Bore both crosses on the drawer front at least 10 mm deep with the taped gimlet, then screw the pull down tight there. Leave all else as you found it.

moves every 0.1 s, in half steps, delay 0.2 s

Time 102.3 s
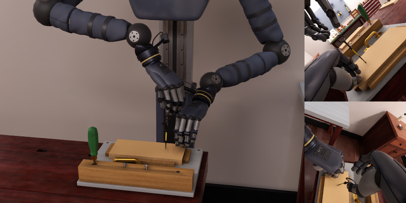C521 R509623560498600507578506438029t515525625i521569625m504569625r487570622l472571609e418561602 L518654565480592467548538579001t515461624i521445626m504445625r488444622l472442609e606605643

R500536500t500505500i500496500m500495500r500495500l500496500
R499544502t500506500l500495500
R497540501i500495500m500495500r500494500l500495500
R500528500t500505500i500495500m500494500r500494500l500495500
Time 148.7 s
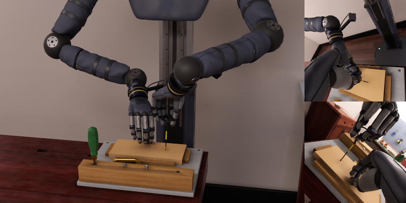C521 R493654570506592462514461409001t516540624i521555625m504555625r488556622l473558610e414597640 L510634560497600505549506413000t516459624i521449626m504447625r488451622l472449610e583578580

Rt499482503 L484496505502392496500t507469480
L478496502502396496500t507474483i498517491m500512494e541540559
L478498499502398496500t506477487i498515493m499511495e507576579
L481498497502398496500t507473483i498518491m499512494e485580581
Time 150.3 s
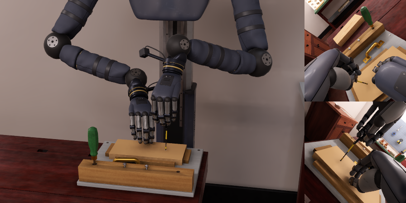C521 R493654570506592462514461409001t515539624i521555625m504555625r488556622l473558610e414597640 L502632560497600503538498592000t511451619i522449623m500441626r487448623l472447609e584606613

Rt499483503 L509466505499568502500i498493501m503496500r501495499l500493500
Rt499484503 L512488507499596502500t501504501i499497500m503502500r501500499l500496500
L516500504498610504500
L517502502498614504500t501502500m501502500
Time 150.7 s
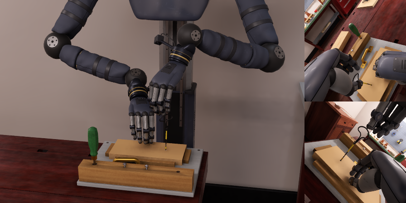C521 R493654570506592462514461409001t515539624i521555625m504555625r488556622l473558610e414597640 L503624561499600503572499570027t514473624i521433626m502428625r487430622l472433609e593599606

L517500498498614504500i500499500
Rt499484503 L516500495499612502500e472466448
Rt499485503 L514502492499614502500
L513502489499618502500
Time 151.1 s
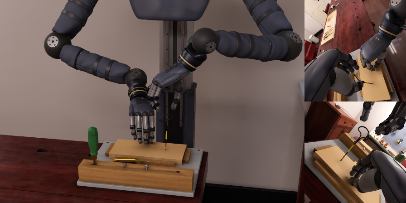C521 R494654570506592462514461409001t515539624i521555625m504555625r488556622l473558610e414597640 L507623563499600501600501494029t515475624i521431625m504431625r488431621l473429609e599587594

Rt499485504 L512502486500620500500
L509502484498620499500
L505502482498620499500e410434439
Rt500485503 L501502482499620497500e415402435
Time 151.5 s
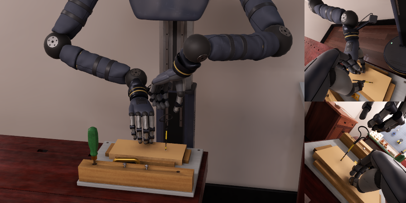C521 R494654570506592462514461409000t515540624i521555625m504555625r488556622l473558610e414597640 L510623561499600500560501420029t515475624i521431625m504431625r488431621l473429609e586581583

L502500480500592496500e433412452
L502500488499544497500e466456479
Rt499484503
hold
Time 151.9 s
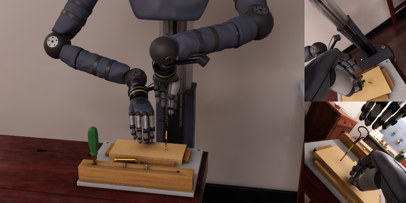C521 R493654570506592462514461409000t515540624i521555625m504555625r488556622l473558610e414597641 L511623557500600500483500402029t515475624i521431625m504431625r488431621l473429609e569564571

hold
Rt499483502
L495504497503496499500
Rt499483503 L487522499508476502500
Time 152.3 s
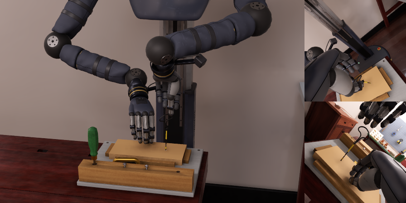C521 R494654570506592462514461409000t515540624i521555625m504555625r488556622l473558610e414597641 L511623557500600500478500402029t515475624i521431625m504431625r488431621l473429609e568563570

L479540500511458504500t500496500i500504500m500504500r500504500l500504500
L484546500508468502500t500495500i500509500m500505500l500505500
Rt498483503 L493540501t500495500i500505500m500505500r500504500l500505500
Rt499483503 L498528499t500496500i500505500m500505500r500504500l500505500
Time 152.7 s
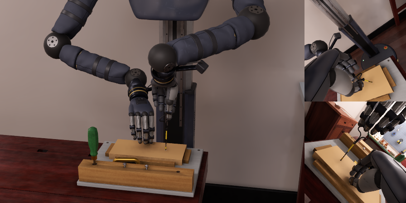C521 R493654570506592462514461409000t515540624i521555625m504555625r488556622l473558610e415597640 L509628557498600504494504400028t515474624i521432625m504432625r488432621l473430609e568566572

L498516499t500496500i500505500m500505500r500504500l500505500
L498508499500498500500t500496500m500505500r500504500l500505500
Lt500496500i500505500m500505500r500504500l500506500
L501500498500498500500t500496500i500505500m500505500r500504500l500506500
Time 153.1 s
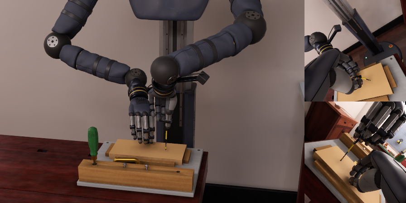C521 R493654570506592462514461409001t515539624i521555625m504555625r488556622l473558610e415597640 L508634558498600505499505400014t515469624i521440625m504439625r488437621l472437609e566569573

L501500498500496500500t500496500i500505500m500505500r500505500l500506500
Lt500495500i500506500m500505500r500505500l500505500
L501502498500496500500t500495500m500505500r500505500
L499502497500496500500t500495500r500505500
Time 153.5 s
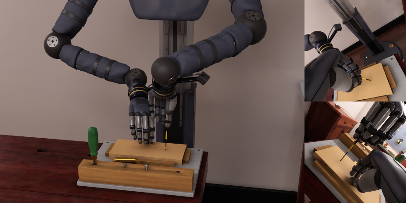C521 R493654570506592462514461409001t515539624i521555625m504555625r488556622l473558610e415597640 L508634558498600505501505400003t515464624i521446626m504445625r488442621l472444609e566570573

L499506497500490500500t500495498i499506498m500502499r500507500l500504500
L500508504497454496500t502480491i498514494m501506496r500506500l500504500e547508505
Rt499482503 L499508511494416494500t504466481i497522489m501510494e588516514
L497506514494398494500t506460475i497523487m501511493e605520526
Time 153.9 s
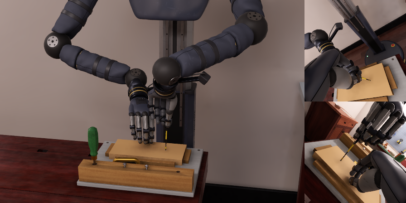C521 R493654570506592462514461409001t515540624i521555625m504555625r488556622l473558610e415597640 L508635558498600505506505400000t515460625i522448626m504448626r488449622l472448610e567570574

L496504516496394498500i497523488m501511494e602520535
L494502515498394499500e595516539
L491498513500396500500t507467479i497520489
L489498512502400501500
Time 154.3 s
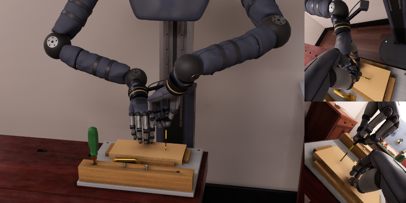C521 R494654570506592462514462409002t515538624i521555625m504555625r488556622l473558610e414597640 L507636559501600500568499427000t514454622i521453624m505452623r488453622l472451609e587573578

Rt500484503 L487498511503402504500t508465478i497518490e549536552
Rt500485503 L485496510502404505500i498515492e524574573
L484496507503404504500e503584577
Rt501486504 L482496504503402504500e484574566
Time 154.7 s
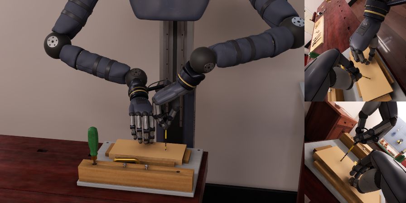C521 R494654570506592462514462409002t514538624i521555625m504555625r488556622l473558610e414597640 L507636560502600499600498494000t513455622i521457623m507451623r488453622l472451609e602577587

Rt501487504 L481498501501398503500
L481498497501394503500t509465477i498513493m498510494
Rt502486503 L483496493500394504500t509466479i499511494m498509495
L485496490498422504500t505482492i499506497m500504498
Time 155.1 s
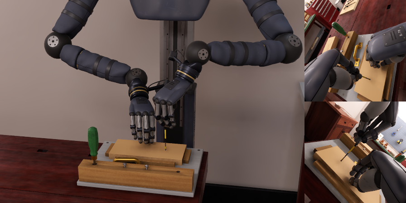C521 R494654570506592462514462409001t514540624i521555625m504555625r488556622l473558610e414597640 L506636560502600500578499562000t513455622i520458622m507451623r488453622l472451609e600593602

Lt502501500i500501499m503500500
Rt501484503 L490492492499500502500t502502500i500500499m501498500r500498500l500498500
Rt500484503 L493484496499512502500t503503501i501496501m501496501r500496500l500496500
Rt500484503 L492472498498524504500t503502500i501494502m502494501r500495500l500495500
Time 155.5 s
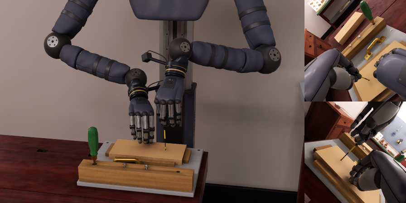C521 R493654570506592462514461409000t515541624i521555625m504555625r488556622l473558610e414597641 L505636560501600501535499594000t509456622i519459622m506452623r488453622l472451609e588603609

Rt500484503 L492458498498536504500t503510500i501482503m502489501r500489500l500488500
Rt501483503 L493444496498542504500t502520501i501470502m501481501r500480500l500483500
L493434496498544504500t502518501i501472501m500476500r500484501l499483500
Rt500484503 L502460501500562500500t502506501i500489501m497491500r500493500l500493500
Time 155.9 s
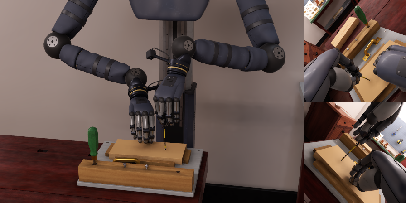C521 R493654570506592462514461409000t514541624i521555625m504555625r488556622l473558610e414597641 L505634561502600501550498587000t512461623i521452623m507444625r488447621l472445609e592600607

L504484502502588501500t501501501r500497500l501496500
L506498501502604501500t501498501i499504501m497506500
L507502499502606501500
Rt500484503 L506502497502604501500
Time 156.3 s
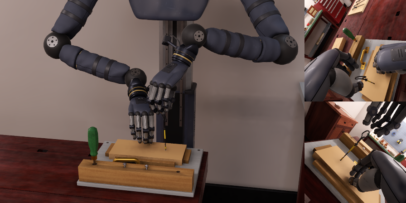C521 R493654570506592462514461409001t515539624i521555625m504555625r488556622l473558610e414597640 L505624561501600500584500554032t514476624i522429625m506428625r488432622l472430610e600590598

L505502496502604501500
L505502496502608501500
L505502496502610501500
L505502496500610500500
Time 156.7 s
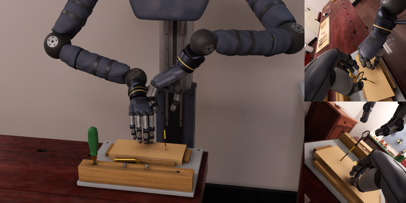C521 R493654570506592462514461409001t515539624i521555625m504555625r488556622l473558610e414597640 L506624561501600500598499480029t515475625i521431626m504431625r488430622l473428610e599580588

L503502495500610500500
L503500495501590498500
L500500496501548498500
hold
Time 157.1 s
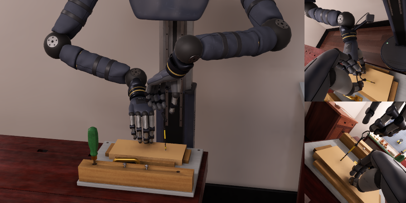C521 R493654570506592462514462409001t515539624i521555625m504555625r488556622l473558610e414597640 L507624561499600499552500415029t515475625i521431626m504431625r488430622l473428610e583575578

hold
hold
hold
L496500498500478500500
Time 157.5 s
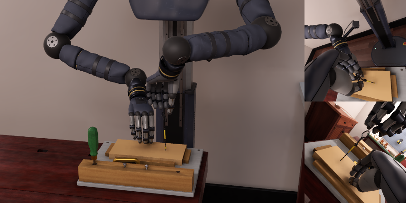C521 R493654570506592462514461409001t515539624i521555625m504555625r488556622l473558610e414597640 L507624560500600500533500406029t515475625i521431626m504431625r488430622l473428610e578574576

L496500500498456499500
L496500503499436497500
L494500503498424499500
L492500502498418499500
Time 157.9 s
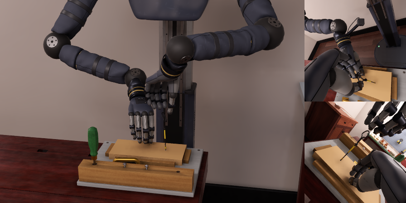C521 R493654570506592462514461409001t515539624i521555625m504555625r488556622l473558610e414597640 L507624560500600499548499412029t515475625i521431626m504431625r488430622l473428610e581575578

L492498502498414499500
L491498504498412499500
Rt500484502 L491498504498414499500
L492498502498420499500
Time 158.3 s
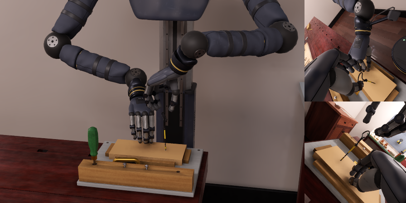C521 R493654570506592462514462409001t515539624i521555625m504555625r488556622l473558610e414597640 L505623561503600498589497454029t515475625i521431626m504431625r488430622l473428610e593579584

L492498502498428499500
Rt500484503 L492498502498442499500
L496500500498458499500
L498502499500476500500
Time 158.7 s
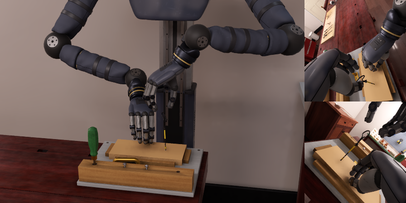C521 R493654570506592462514462409001t515539623i521555625m504555625r488556622l473558610e414597640 L504622563504600499599496512029t515475625i521431626m504431625r488430622l473428610e600583590

hold
Rt500485504
L498500499
Rt500486504 L498504499
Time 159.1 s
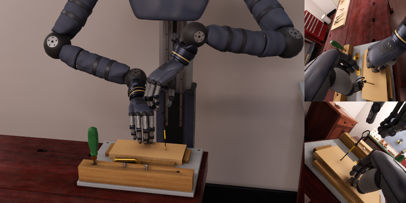C521 R493654570506592462514462409002t515538623i521555625m504555625r488556622l473558610e414597640 L503622563504600499595496532029t515475625i521431626m504431625r488430622l473428610e600585592

L501520498
L502536496t500495500i500505500m500504501r500505500l500504500
L502542496t500494500i500506500m500504500l500510500
L502540496t500494500i500506500m500505500r500505500l500504500
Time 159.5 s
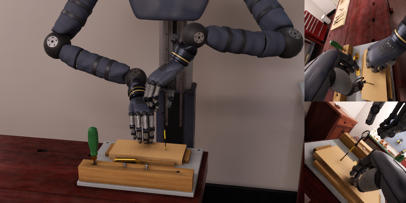C521 R493654570506592462514461409001t515539624i521555625m504555625r488556622l473558610e414597640 L503624563504600499595496532029t515475625i521431626m504431625r488430622l473428610e600585593

R497516501 L501530498t500495500i500506500m500506500r500506500l500506499
L501518498t500495500i500506500m500505500r500505500l500506500
Lt500495500i500506500m500505500r500506500l500505500
L502504496501498498500t500494500i500506500m500506500r500506500l500505500
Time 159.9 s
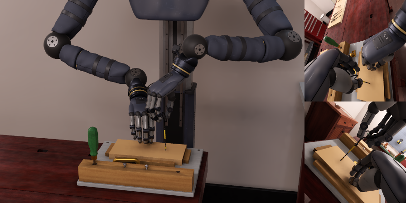C521 R493654570506592462514462409001t515539624i521555625m504555625r488556622l473558610e414597640 L503632563505600499595496532016t515468625i521438626m504437625r488436622l473435609e600588595

L500502496500496500500t500494500i500506500m500505500r500506500l500506500
L499500497500496500500t500494500i500506500m500506500r500506500
L498500499500496500500t500495499m500506499r500505500l500504500
Rt500484502 L499500497500496500500t501489495i499506497m500502498r500506500l500505500
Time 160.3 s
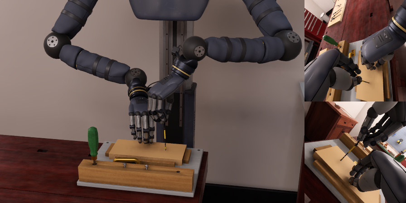C521 R493654570506592462514462409001t515539624i521555625m504555625r488556622l473558610e414597640 L504633563505600499594496533002t515462625i521445626m504444626r488444622l472443609e600588595

L499504497500496500500t503473487i499514493m500505496r501505498
L499504497500488500500t506461476i498521488m501509494r501507497
Rt500485503 L498504495500452504500t506463476i498521488r501506497
L499502490498410508500t506473484i497516491m501507496r500502499
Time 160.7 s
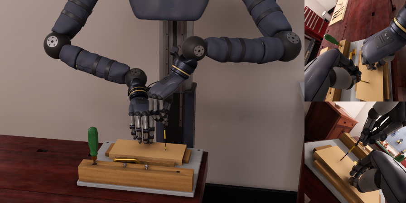C521 R493654570506592462514462409001t515539624i521555625m504555625r488556622l473558610e414597640 L504633563505600499593496536000t515456623i521450625m504447624r488450622l472449610e599589596

L500500488497390505500t506483491i498510495m500505498
L501500487498392504500t505493497i499504498m500503499r499494501l500495500e429558545
L501500489499434502500t503503501i500499500m500500501r499493501l501495499
L502500492498482499500t503512503i501492501m500494501r500491501l500491500
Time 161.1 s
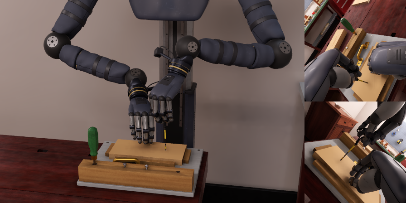C521 R493654570506592462514462409001t515539623i521555625m504555625r488556622l473558610e414597640 L503633562501600500561499580000t512449620i521452624m504447624r488454620l472450610e593599605

Rt499485504 L505496496498508499500t503521503i500484501m500487501r500488501l499486500
L504488497500516500500t503529503i501478501m500477501r500479501l499483501
L502476501500526500500i500481501m500484501
L499466502500538500500m500491500r500487500l501489500
